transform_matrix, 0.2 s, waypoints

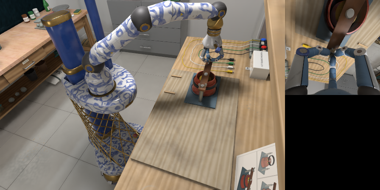R 466 426 985, 0 -1 -100, -97 -23 0, 11, tips 0 -16 132, 10 6 132, -11 7 131. Base. Camera 814 -357 1572, -54 46 -70, 73 68 -12
matrix: 0.232 -0.973 -0.001 0.466 -0.973 -0.232 -0.008 0.426 0.008 0.002 -1.000 0.985; gripper: 0.011; thumb: 0.000 -0.016 0.132; index: 0.010 0.006 0.132; middle: -0.011 0.007 0.131
base: 0.000 0.000 0.000

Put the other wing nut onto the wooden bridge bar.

matrix: 0.232 -0.973 0.003 0.466 -0.973 -0.232 0.001 0.426 -0.001 -0.003 -1.000 0.973; gripper: 0.000; thumb: 0.000 -0.011 0.130; index: 0.006 0.003 0.128; middle: -0.006 0.004 0.128
